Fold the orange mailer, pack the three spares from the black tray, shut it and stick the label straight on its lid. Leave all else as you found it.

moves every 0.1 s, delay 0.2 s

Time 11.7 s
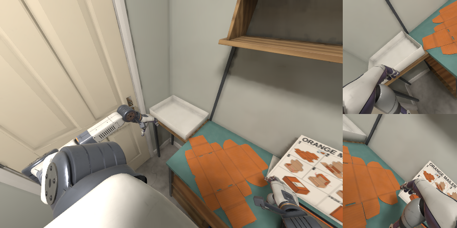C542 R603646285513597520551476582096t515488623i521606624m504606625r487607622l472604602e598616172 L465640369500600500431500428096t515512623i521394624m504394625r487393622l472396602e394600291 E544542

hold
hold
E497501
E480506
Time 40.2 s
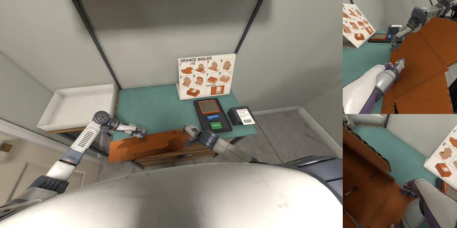C557 R522673317483599497466497594085t513495624i521596625m505594624r488598621l472598606e605616246 L447661306527581448411500454000t565405580i523420605m505416611r487421606l469432591e393615244 E491557

L500502501
L500509499501499501500
L500516497502498501500m499499501
L501518496
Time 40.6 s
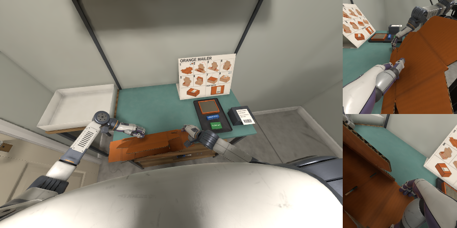C557 R522673317483599497466497594085t513495624i521596625m505594624r488598621l472598606e605616246 L447661306527582449411500454000t565405580i523419605m505416611r487421606l469432591e393615244 E491557

L501517497i500501500
L501517498
L501519497
L501521495
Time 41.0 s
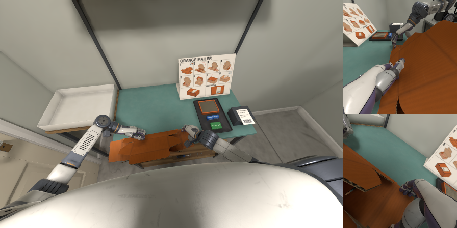C557 R522673317483599497466497594085t513495624i521596625m505594624r488598621l472598606e605616246 L447667305528583452412501452000t565405580i523419605m505416609r487421606l469432591e393616242 E491557

L501524493m499499505
L500527492i500499501
L500529491m499499506
L500527489i499498503m499498508
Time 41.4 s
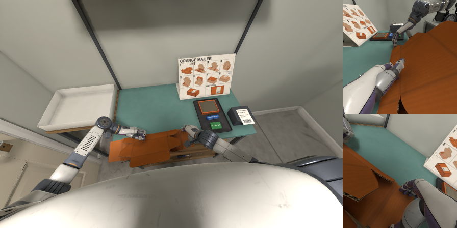C557 R522673318483598497466497594085t514495624i521596625m505594624r488598621l472598606e604616246 L447670306530583454413504451000t565405580i523421603m505418606r487421606l469432591e395617242 E491557

L500525488m498498509r500500501
Li499497504m498497510
Li499497505m498496511
Lm497496511r500499502
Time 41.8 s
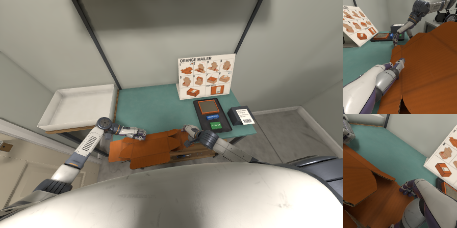C557 R522673318483598497466497594085t514495624i521596625m505594624r488598621l472598606e604616247 L447671307531584455413506451000t565405580i523421602m506418605r487422604l469432591e395618242 E491557

Li499496505m497496511
Lr499499502
Lm497497510
Li500496504m497497510r499499502
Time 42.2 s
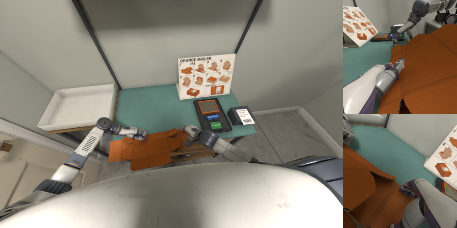C557 R522673318483598497466497594085t514496624i521596625m505594624r488598621l472598606e604616247 L447671307531584456413506451000t565405580i523421604m506418606r487422605l469432591e395618242 E491557

Li500495504
Lm497497510
Lr500500502
Lm496497510
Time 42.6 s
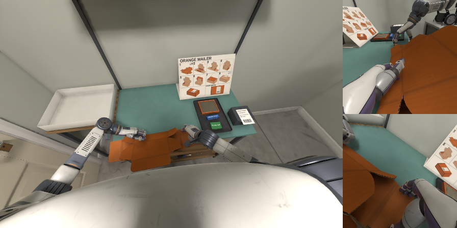C557 R522673318483599497466497594085t514496624i521596625m505594624r488598621l472598606e604616247 L447671307531584456413507451000t565405580i523421605m505418607r487421605l469432591e395618242 E491557

Li500495502
Lm497496510r500499502
hold
hold
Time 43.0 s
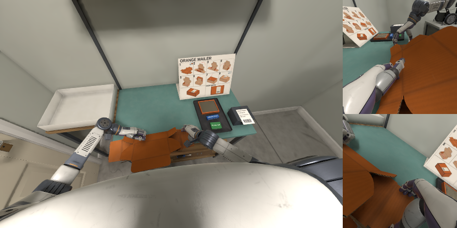C557 R522673318483598497466497594085t514496624i521596625m505594624r488598621l472598606e604616247 L447671307531584456413506451000t565405580i523418606m504419607r487422605l469432591e395618242 E491557

Li500499500
Lm498495510
Li500501499r499498503
Li500502499m499495510
